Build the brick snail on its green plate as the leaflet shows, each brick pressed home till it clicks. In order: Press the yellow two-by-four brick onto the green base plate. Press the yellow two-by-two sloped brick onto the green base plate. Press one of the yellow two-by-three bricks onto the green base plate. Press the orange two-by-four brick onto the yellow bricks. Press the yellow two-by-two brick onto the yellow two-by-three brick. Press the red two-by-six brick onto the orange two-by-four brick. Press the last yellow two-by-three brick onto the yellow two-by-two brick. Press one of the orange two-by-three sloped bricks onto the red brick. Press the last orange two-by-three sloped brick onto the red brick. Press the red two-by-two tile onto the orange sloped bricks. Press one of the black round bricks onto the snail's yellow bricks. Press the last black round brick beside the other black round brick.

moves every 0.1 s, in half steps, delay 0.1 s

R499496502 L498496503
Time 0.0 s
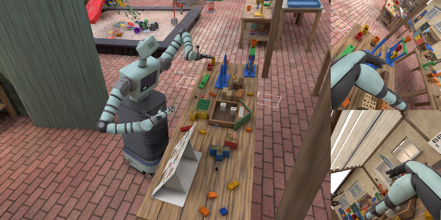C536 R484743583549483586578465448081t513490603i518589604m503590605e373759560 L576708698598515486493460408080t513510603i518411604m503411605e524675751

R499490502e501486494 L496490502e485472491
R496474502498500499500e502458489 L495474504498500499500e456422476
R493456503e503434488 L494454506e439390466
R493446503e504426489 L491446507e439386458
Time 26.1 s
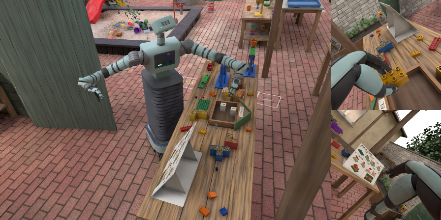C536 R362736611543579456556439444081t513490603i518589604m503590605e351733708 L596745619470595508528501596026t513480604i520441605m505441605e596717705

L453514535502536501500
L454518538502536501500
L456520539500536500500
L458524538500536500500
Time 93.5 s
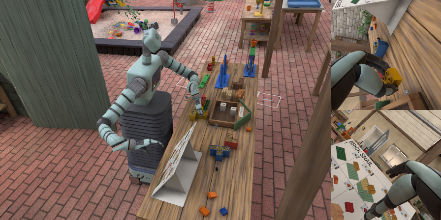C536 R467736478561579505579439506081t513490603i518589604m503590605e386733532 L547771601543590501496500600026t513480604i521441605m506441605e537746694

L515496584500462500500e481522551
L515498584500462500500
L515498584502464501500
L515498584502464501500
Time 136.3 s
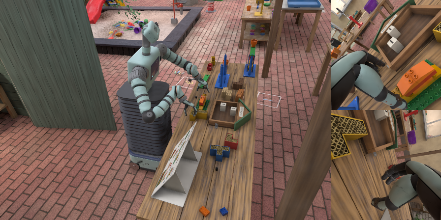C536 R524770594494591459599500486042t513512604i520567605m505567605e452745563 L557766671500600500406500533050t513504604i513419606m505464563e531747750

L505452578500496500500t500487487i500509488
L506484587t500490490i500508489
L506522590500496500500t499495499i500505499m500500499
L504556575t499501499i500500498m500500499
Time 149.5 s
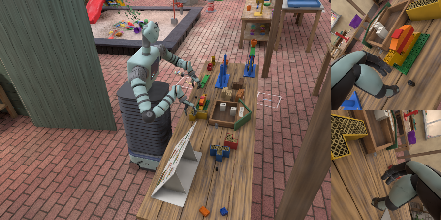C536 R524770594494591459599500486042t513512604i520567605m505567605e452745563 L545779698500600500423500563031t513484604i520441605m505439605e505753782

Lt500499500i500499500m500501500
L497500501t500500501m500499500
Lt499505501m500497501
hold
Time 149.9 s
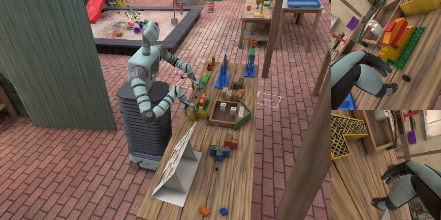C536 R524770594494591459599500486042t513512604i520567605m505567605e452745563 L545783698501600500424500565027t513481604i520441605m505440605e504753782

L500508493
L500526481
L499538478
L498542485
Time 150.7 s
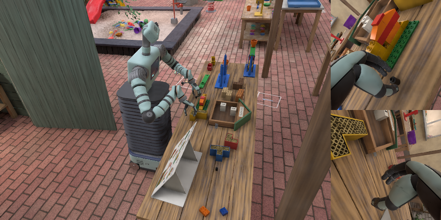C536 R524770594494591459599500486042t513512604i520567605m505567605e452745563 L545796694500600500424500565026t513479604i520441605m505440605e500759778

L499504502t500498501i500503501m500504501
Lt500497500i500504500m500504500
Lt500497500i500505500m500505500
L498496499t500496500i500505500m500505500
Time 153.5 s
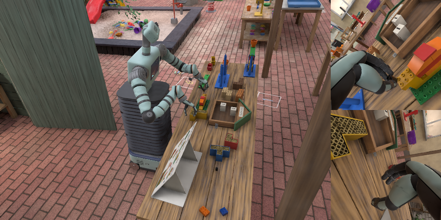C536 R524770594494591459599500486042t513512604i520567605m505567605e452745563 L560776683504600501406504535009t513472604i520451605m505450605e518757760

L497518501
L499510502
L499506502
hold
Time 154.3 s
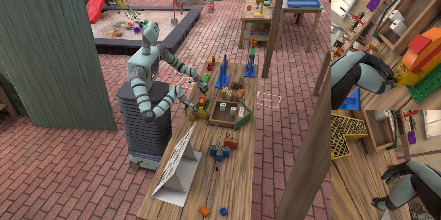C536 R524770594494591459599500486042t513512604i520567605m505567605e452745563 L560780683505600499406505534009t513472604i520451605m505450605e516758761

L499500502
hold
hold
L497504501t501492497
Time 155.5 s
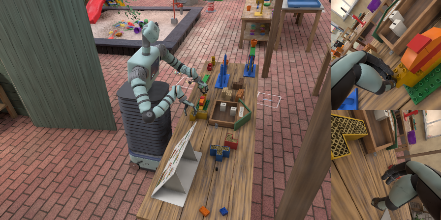C536 R524770594494591459599500486042t513512604i520567605m505567605e452745563 L560781683505600498406506534009t513472604i520451605m505450605e515758761

L497500501t500498500i500501500m500501500
L499498502t500501500i500499500m500499500
Lt500502500i500499500m500499500
Lt500502500i500498500m500498500
Lt500502500i500498500m500497500
R498494499 L497492501t500506500i500493500m500493500
R493476489 L497470501
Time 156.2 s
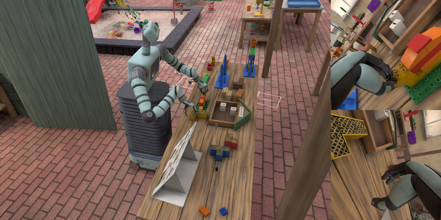C536 R524770594494591459599500486042t513512604i520567605m505567605e452745563 L560782683505600498406505534014t513474604i520448605m505447605e515758762

R485458475 L501446498498502499500t500502500i500497500m500498500
R481442463 L509442496500514500500t500504500i500495500m500496500
R477430453 L517446491502528501500
R474422450 L528454489501534503500
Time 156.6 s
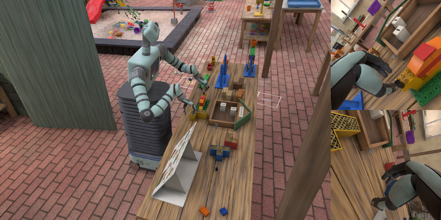C536 R521760587495591460599500486042t513512604i520567605m505567605e448737557 L562772683505600498409505542025t512479604i520442605m505442605e521754761

R475420448 L534460486501536503500
R475420448 L537466485502536501500
R475420448 L540470484502534501500
R474420447e459440482 L543472484501534503500
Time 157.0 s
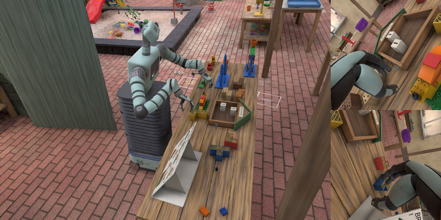C536 R516743576495591460599500487042t513512604i520567605m505567605e439721550 L570764679503600499424503565029t512481604i520439605m505439605e529745760

R474420447e458446489 L542476481499536502500
R474422450e460450492 L542478481500536500500
R474422450e467458497 L544478482503534499500
R476432455e475470499 L545478483503534499500
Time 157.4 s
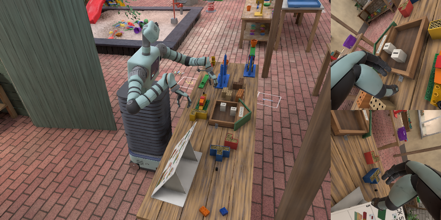C536 R511726564495591460599500487042t513512604i520567605m505567605e430710548 L579759675501600499444501583029t512481604i520439605m505439605e535739754

R482444464e482478499 L545478483500536500500
R489466479e496490500 L544478482500536500500
Re500496500 L541480483501532498500
L522488490501520498500
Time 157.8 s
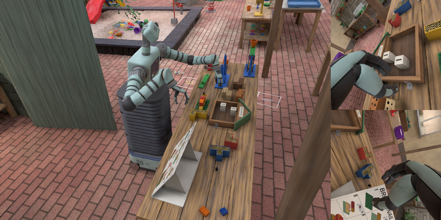C536 R508717557495591460599500487042t513512604i520567605m505567605e427707548 L590755670500600500468500595029t512481604i520439605m505439605e540732745

L505494499
hold
hold
hold
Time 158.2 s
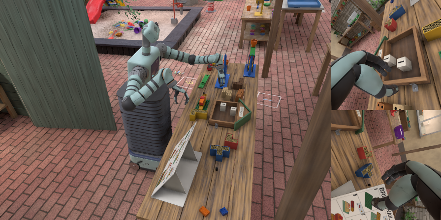C536 R508717557494591459599500486042t513512604i520567605m505567605e427707548 L592754669500600500474500597029t512481604i520439605m505439605e541731743

hold
B501498499
B503493496
B507485491
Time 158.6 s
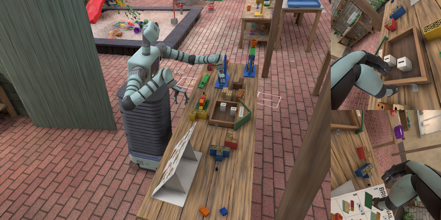C536 R507716556494591459599500486042t513512604i520567605m505567605e426707546 L592754668500600500474500597029t512481604i520439605m505439605e541732741

B510476486
B513468481
B516462478
B519455474
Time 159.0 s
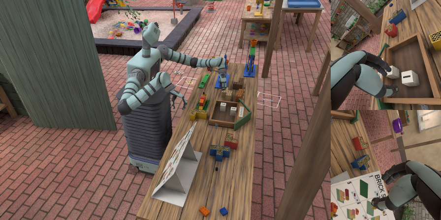C536 R501717537492591460598500480042t513512604i520567605m505567605e420707533 L592754644500600500480500598029t512481604i520439605m505439605e545731721

B521449470
B523445468
B524442466
B525439464
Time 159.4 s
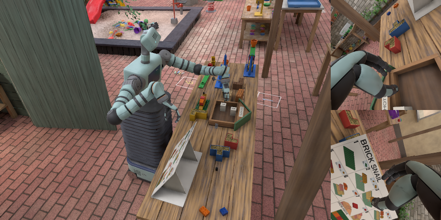C536 R488717506488591461596500471042t513512604i520567605m505567605e407707509 L589754603500600500489500599029t512481604i520439605m505439605e550732684

B526437463
B526437463
B525438463
B525439464
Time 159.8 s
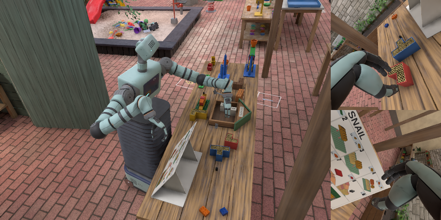C536 R469717470484591463592500460042t513512604i520567605m505567605e388707484 L580754556500600500501500600029t512481604i520439605m505439605e551732641

B524442466
B522446469
B520451472
B518457475
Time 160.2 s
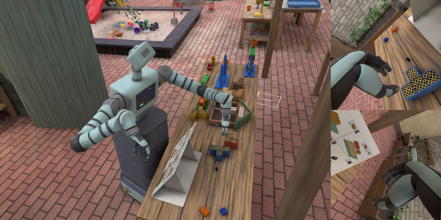C536 R449717442480591464587500451042t513512604i520567605m505567605e370706463 L568754516500600500511500599029t512481604i520439605m505439605e547732604

B515464478
B513471482
B510478487
B506486492
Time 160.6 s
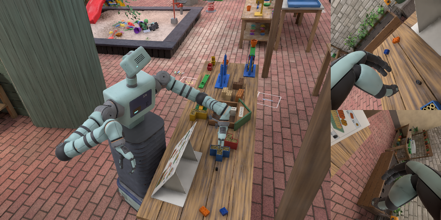C536 R436717427478591466584500446042t513512604i520567605m505567605e359706452 L559754494500600500516500599029t512481604i520439605m505439605e544732583

B502494497
hold
hold
hold
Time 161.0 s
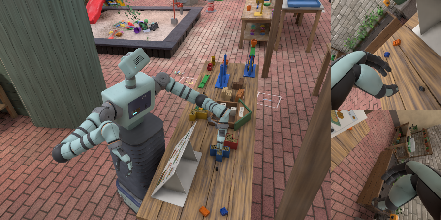C536 R435716426478591465584500446042t513512604i520567605m505567605e358706451 L558754493500600500517500599029t512481604i520439605m505439605e543732581

hold
hold
hold
hold
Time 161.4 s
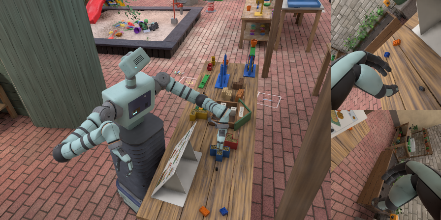C536 R435717425478591466584500446042t513512604i520567605m505567605e358707451 L558754492500600500517500599029t512481604i520439605m505439605e543732581

hold
hold
L499520502
L497546501
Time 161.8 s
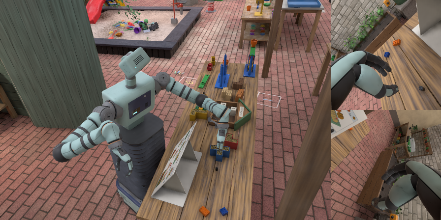C536 R435717426478591466584500446042t513512604i520567605m505567605e358707451 L558756492500600500517500599029t512481604i520439605m505439605e543733581

L496566502
L496576502
L496578502
L495574504
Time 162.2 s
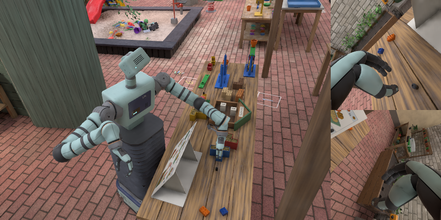C536 R435717426478591466584500446042t513512604i520567605m505567605e358707451 L558773492500600500517500599029t512481604i520439605m505439605e539740582

L496560502
L499544502
L498524503
hold
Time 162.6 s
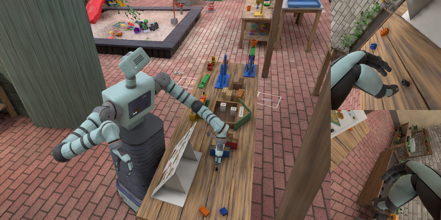C536 R435717426478591466584500446042t513512604i520567605m505567605e358707451 L557783492500600500517500599029t512481604i520439605m505439605e536744582

hold
L501496503
L501500503
L498518499
L495538497
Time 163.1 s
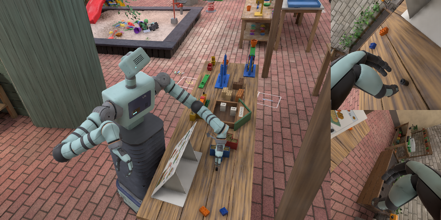C536 R435717426478591466584500446042t513512604i520567605m505567605e358707451 L557785492500600500517500599029t512481604i520439605m505439605e535745581

L495542497
L498538499t500499500i500502500m500502500
L497530501t501496500
L498522503t500499500m500502500
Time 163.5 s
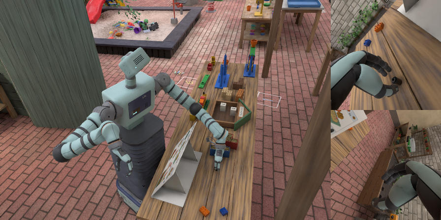C536 R435717426478591466584500446042t513512604i520567605m505567605e358707451 L556795491500600500517500599027t513481604i520441605m505441605e532748580

L499514502t500496500i500505500m500505500
L499506502m500505500
L499500502t500497500i500505500m500505500
Lt500497500i500505500m500505500
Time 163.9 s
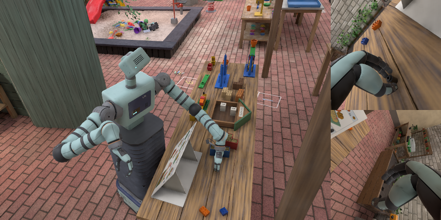C536 R435717426478591466584500446042t513512604i520567605m505567605e358707451 L556797491500600500517500599019t513477604i520445605m505446605e532748579

Lt500497500i500505500m500505500
Lt500497500i500505500m500505500
Lt500497500i500505500m500505500
Lt500497500i500505500m500505500
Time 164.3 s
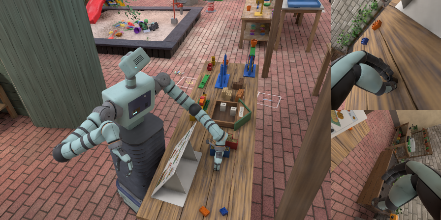C536 R435717426478591466584500446042t513512604i520567605m505567605e358707451 L556797491500600500517500599011t513475604i520451606m505451606e532748579

L501492503t500501500m500501500
L501470505500498500500t500496499i499502499m500502499
L503446511500494500500t501491497i499502498m500503497
L510430530500482500500t501489497i499502498m500504497
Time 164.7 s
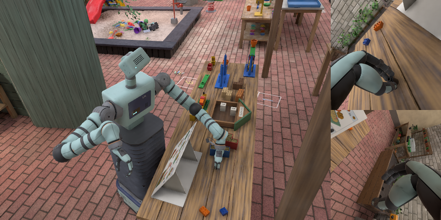C536 R435717426478591466584500446042t513512604i520567605m505567605e358707451 L557791492501600500515500599010t513475604i520452605m505452605e533747581

L518422548499470502500t501489497i499504499
L522420560499466502500m499505498
L528422566500464500500i499505498
L530428570500464500500e520482559
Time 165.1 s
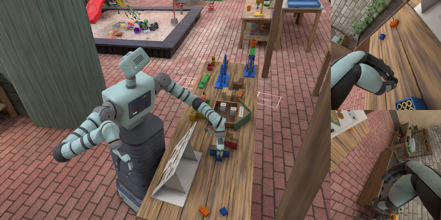C536 R435717426478591466584500446042t513512604i520567605m505567605e358707451 L562774504501600500490500599008t513473604i520452606m505452605e539744595

L531428572501464503500e517480557
L529430576501464503500
L528434578500464500500
L529440580500464500500
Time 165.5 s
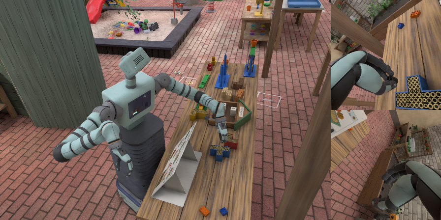C536 R435717426478591466584500446042t513512604i520567605m505567605e358707451 L568759520501600499463501593008t513473604i520452605m505452605e543739610

L527444586501464503500
L523450589501464503500
L520456594500464500500
L518464597500464500500e489464577
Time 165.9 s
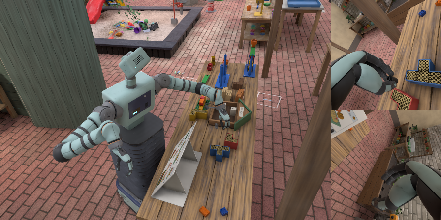C536 R435717426478591466584500446042t513512604i520567605m505567605e358707451 L573749539500600499439501579008t513473604i520452605m505452605e544730626

L516472601502464501500e482464580
L512480603502464501500e475462581
L510486604502464501500e468464581
L507492605502464501500e461466577
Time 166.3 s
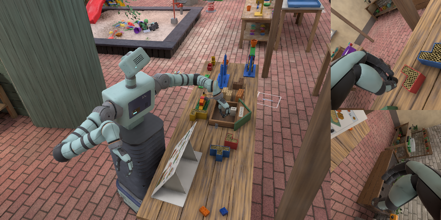C536 R435717426478591466584500446042t513512604i520567605m505567605e358707451 L576744561501600499420501560008t513473604i520452605m505452605e538722644

L504498605502464501500e455476571
L503498607502462501500e451484566
L505498608502462501500e449496558
L506498606500464500500e444512550
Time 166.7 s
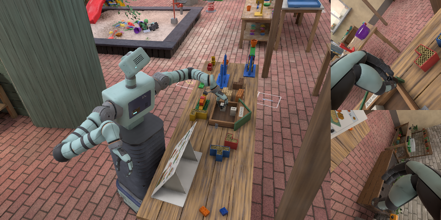C536 R435717426478591466584500446042t513512604i520567605m505567605e358707451 L577744584500600499406501535008t513473604i520452605m505452605e527719659

L504498605500464500500e444516543
L503500607502462501500e447514538
L502502609502462501500e447514534
L500504608502462501500e446516531
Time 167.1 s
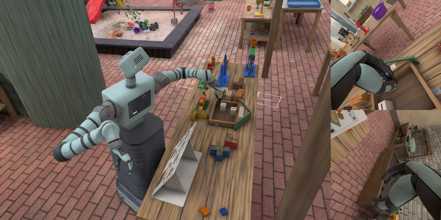C536 R435717426478591466584500446042t513512604i520567605m505567605e358707451 L578744607500600498400501508008t513473604i520452605m505452605e514723668

L499506607503462499500e447516526
L494508606503462499500e446516524
L490512606502464501500e445516521
L487516607502462501500e445518518
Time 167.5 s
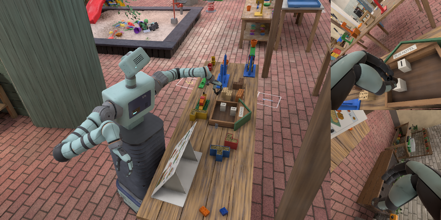C536 R435717426478591466584500446042t513512604i520567605m505567605e358707451 L577746629501600499402501481008t513473604i520452605m505452605e502727674

L484520605502462501500
L481524605502462501500
L478528603500464500500t499491497m500504498
L474530601500464500500
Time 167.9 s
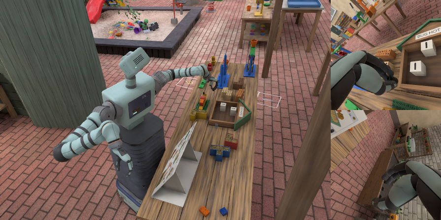C536 R435717426478591465584500446042t513512604i520567605m505567605e358707451 L573751651501600499411501455008t513473604i520452605m505452605e489731676

L472534597502462501500
L472536597502462501500
L471538595502464501500e462524493
L472544588500464500500
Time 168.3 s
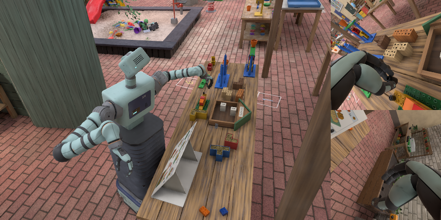C536 R435717426478591465584500446042t513512604i520567605m505567605e358707451 L567759672501600500427501432008t512473604i520452605m505452605e480735676

L475548576500466500500
L483550548502476501500
L491546523502484501500
L497528510t502491497
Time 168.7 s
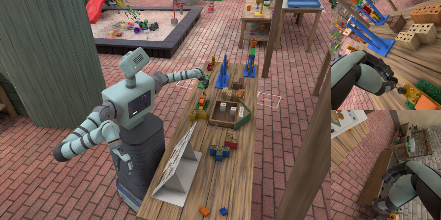C536 R435717426478591465584500446042t513512604i520567605m505567605e358707451 L564770683501600500441501419008t512473604i520452605m505452605e476740673

L499508502
hold
L497498501
hold
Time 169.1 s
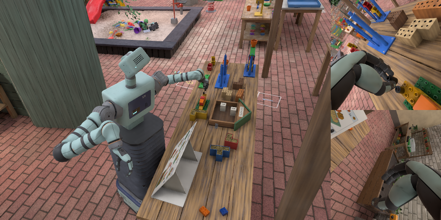C536 R435717426478591465584500446042t513512604i520567605m505567605e358707451 L564772683501600500442501419008t512473604i520452605m505452605e476741673

hold
L503502495502500501500
L505508491503500502500
L504524493503500502500
L501536498
